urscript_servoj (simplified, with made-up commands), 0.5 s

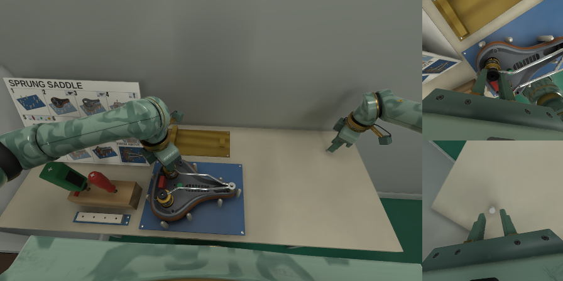R joints 75 48 -101 59 -107 71 -63, 517 -429 38, 0 2 -100, -82 58 1, 33. L joints 55 40 -72 121 100 -119 -108, 360 150 124, 0 0 -100, -67 -74 0, 25. Torso joints 379. Base. Camera 123 4 615, 56 4 -83, 6 -100 0
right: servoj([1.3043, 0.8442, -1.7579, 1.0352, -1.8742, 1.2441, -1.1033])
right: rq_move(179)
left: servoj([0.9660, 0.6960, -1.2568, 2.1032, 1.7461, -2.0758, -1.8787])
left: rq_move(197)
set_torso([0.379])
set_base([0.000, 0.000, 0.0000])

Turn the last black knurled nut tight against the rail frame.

right: servoj([1.3056, 0.8455, -1.7579, 1.0367, -1.8746, 1.2448, -1.1031])
left: servoj([0.9106, 0.6758, -1.1877, 2.1018, 1.7524, -2.1443, -2.9469])
left: rq_move(174)
set_base([0.000, 0.000, 0.0001])
